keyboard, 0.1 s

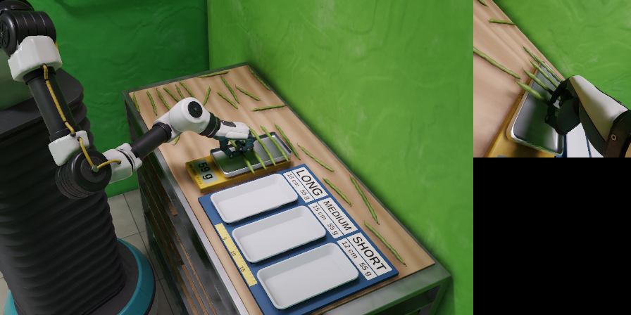R 19 909 1081, 28 95 -10, 90 -23 38, 0, tips 17 34 107, 19 55 109, 6 44 68, -10 41 60, -21 40 55. Base. Camera 966, 0 65 76, 100 0 0

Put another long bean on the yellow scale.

> z7 thumb 0 -3 0 index -1 4 0 middle 0 0 1 little 0 -1 1
